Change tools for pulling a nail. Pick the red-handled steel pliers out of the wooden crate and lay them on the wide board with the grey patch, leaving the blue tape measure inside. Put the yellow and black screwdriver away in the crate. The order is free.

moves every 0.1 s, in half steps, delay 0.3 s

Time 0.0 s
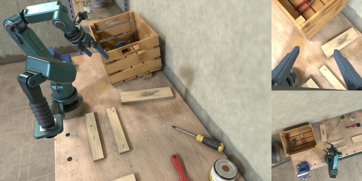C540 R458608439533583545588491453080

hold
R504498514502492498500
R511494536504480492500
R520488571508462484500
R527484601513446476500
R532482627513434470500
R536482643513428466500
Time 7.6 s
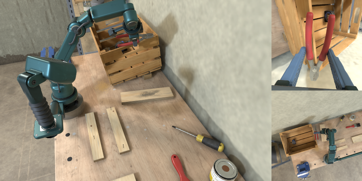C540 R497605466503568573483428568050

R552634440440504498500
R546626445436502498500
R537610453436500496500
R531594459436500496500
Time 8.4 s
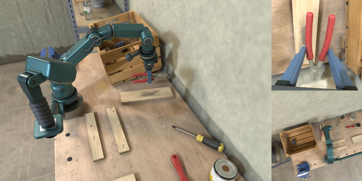C540 R512643446506596526487475596050

R504534494
hold
R500506500498500500500
R500500500
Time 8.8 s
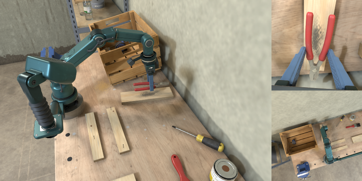C540 R514654443508600502486499599050

R500498500
hold
hold
R500520502500498500500
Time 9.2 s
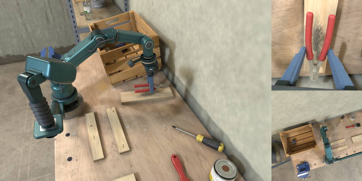C540 R515656442508600501485500599050

R502540504500496500500
R502550504
R502544502
R500528500
hold
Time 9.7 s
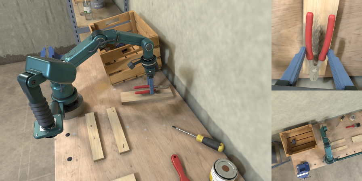C540 R515659443508600501484500599050

hold
R500500500
hold
hold
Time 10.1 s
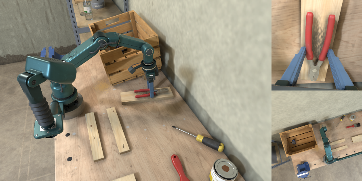C540 R515664443508600501484500599050

R500500500500498500518
hold
hold
hold
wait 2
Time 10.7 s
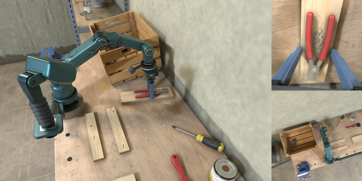C540 R515664443508600501483500599068

R498476498498500500500
R496454494494496500500
R501442482478482495500
R503450468458466493500
R513460454442452490500
R520466445434444490500
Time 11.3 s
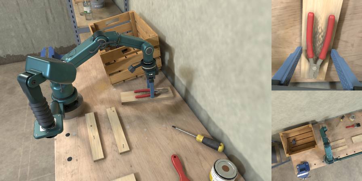C540 R515661443508600500482501598068

R528466433430438490500
R534464425430436492500
R542468417428434498500
R549476413428432504500
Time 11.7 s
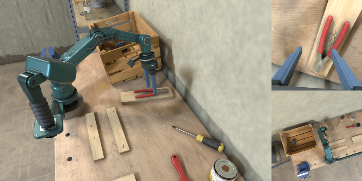C540 R516654436515596476462528588068

R553488414428430510500
R555496416427430516500
R556506420431428520500
R556510422433428526500
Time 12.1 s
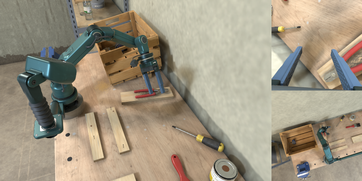C540 R522649423531580449437557552068

R556514424437428530500
R554518426439430532500
R552520426443430534500
R550522427445432536500
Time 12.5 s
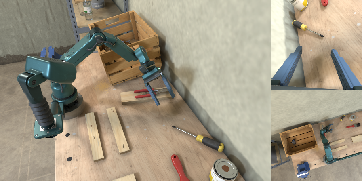C540 R531649409546562437420560499068

R550524429447434534500
R550526431449438533500
R550528435457446527500
R548530441465458521500
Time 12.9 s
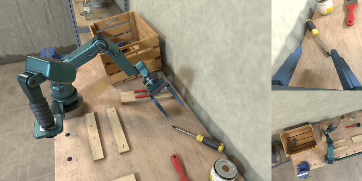C540 R539652397560551439420535451068

R541526453478472513500
R533522467486484508500
R521514481
hold
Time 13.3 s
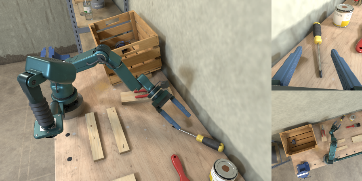C540 R546656387569548446435509425068

R504502498
hold
hold
hold
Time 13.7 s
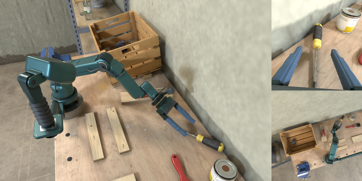C540 R551660381572547449442500418068

R514508490
R529518479
R543528469500502500500
R547530467
R543528471
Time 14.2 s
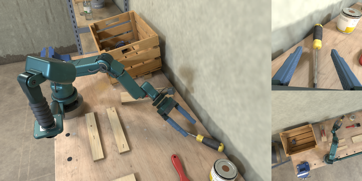C540 R552660381572547449442500418068

R535524475
R525516483
R516510488
hold
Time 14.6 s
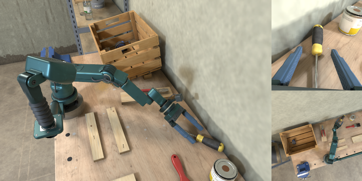C540 R560665375571547448442500419068

hold
R502502500
hold
hold
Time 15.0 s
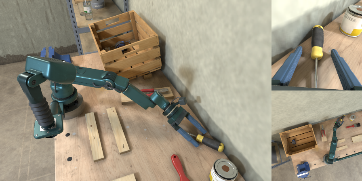C540 R562666374572547449442500419068

hold
hold
R500500500500500500460
R500500500500500500460
R500500500500500500460
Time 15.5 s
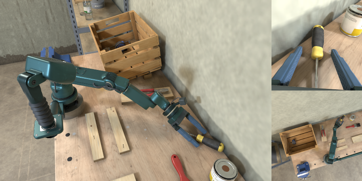C540 R562667374572547449442500419068

R500500500500500500471
hold
hold
hold
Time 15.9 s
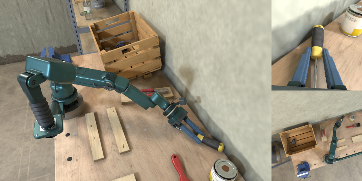C540 R562667374572547449442500419026

hold
R496488502
R490474506
R484456512
R475444519500500502500
R465438533500500504500
R457432547500500508500
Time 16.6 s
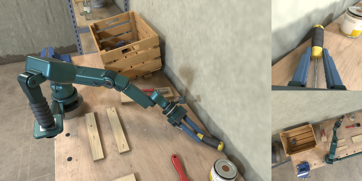C540 R562665374572547449442500419026

R444426564500498510500
R434420580500496514500
R427416594498494514500
R425412606498490514500
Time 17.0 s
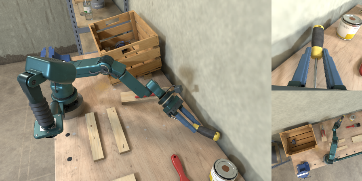C540 R557656378571548448442499419026

R427410616498484510500
R430410622500480508500
R432410624502476506500
R434410626504472504500
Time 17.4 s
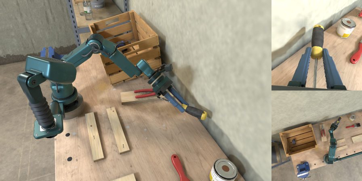C540 R545641395569553451446494416026

R434412628504468500500
R432414630506466498500
R428414630506464498500
R426416630508462498500
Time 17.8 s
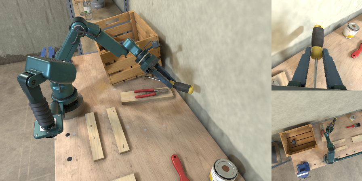C540 R534626415574556461458493410026

R424416632508458496500
R422418632508456496500
R418420634508452494500
R416424634508450494500
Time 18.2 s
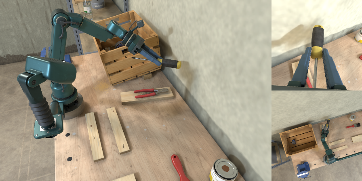C540 R523612436580555478476497403026

R412432635508448496500
R412440637508446498500
R410460643506442502500
R412484647504442506500
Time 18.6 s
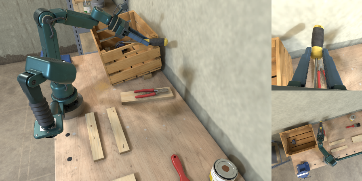C540 R510599457585553502502501400026

R418520650500444510500
R426554648496448516500
R440584640491452520500
R452606631491458520500
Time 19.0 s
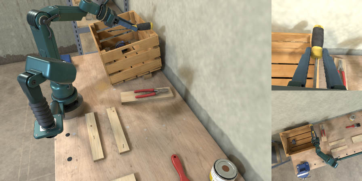C540 R496594479580553529531504405026

R466620623491464520500
R479630615491470520500
R495630606493478518500
R509628594496484514500
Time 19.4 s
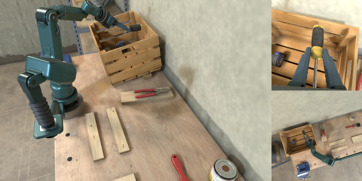C540 R487607501565562544553505416026

R516612575498488510500
R516592553498492506500
R511566532
R505544518500498502500
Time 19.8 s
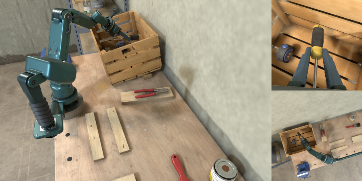C540 R486627518553569549562507422026

R502524508500498502500
hold
hold
hold
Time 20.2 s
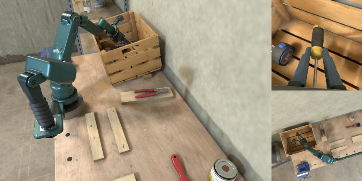C540 R488638523551571549564507424026

hold
R504512502500500500508
R506526502
R506538502
R506542502
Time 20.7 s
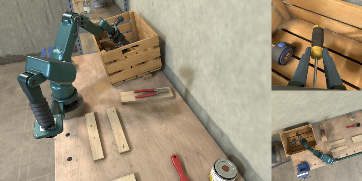C540 R488639523550571550565508424026

R506544502500500500508
R506546502
R506548502
R506548502502500502500
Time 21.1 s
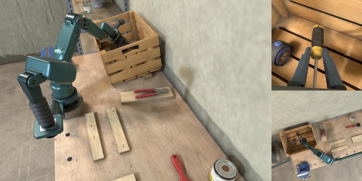C540 R489643523550571549565507424027

R506544502
R506536502
R504524500
R502512500
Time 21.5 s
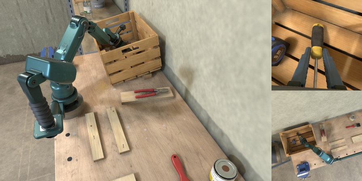C540 R490651524550571549564507424027

hold
hold
hold
R500500500500500500522
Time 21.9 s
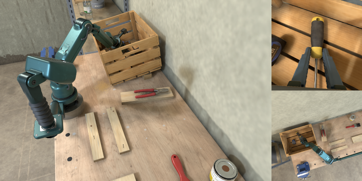C540 R491656524550571550564508424026

hold
hold
hold
hold
hold
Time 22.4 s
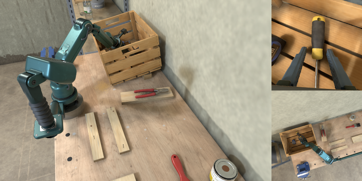C540 R491656524550571550564508424048

R494482494
R492460488502500498500
R508426484504500494500
R528404489508502488500
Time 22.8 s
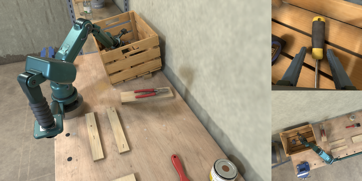C540 R491656524550571550564508424048

R544392497511506482500
R546392503511510476500
R534400509509512476500
R516410508507514480500
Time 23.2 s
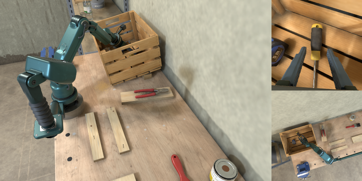C540 R492646522551569551564508424048

R500418506502516486500
R490422504500516490500
R484422502498516492500
R482422501496514496500
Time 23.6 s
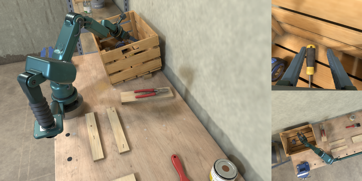C540 R498630523562559551561505421048

R482428499496512498500
R482436497496508502500
R484446498
R486456498498502502500
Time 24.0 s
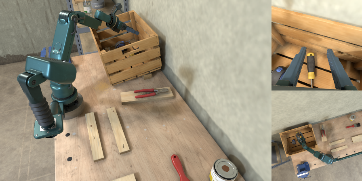C540 R496617524570555545554502416048

R490472500498502502500
hold
hold
hold
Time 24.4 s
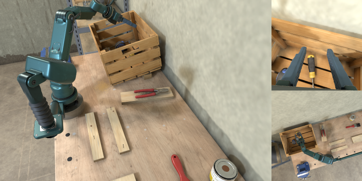C540 R493608523571557542551501414048

hold
hold
hold
hold
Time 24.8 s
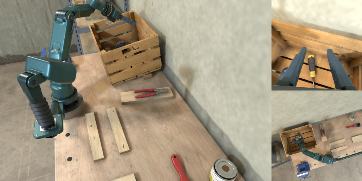C540 R492605523571558541550500414048

hold
hold
hold
hold
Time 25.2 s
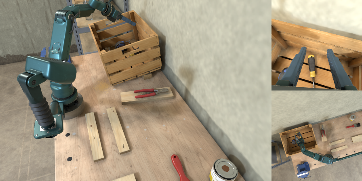C540 R492605523571558541550500414048

hold
hold
hold
hold
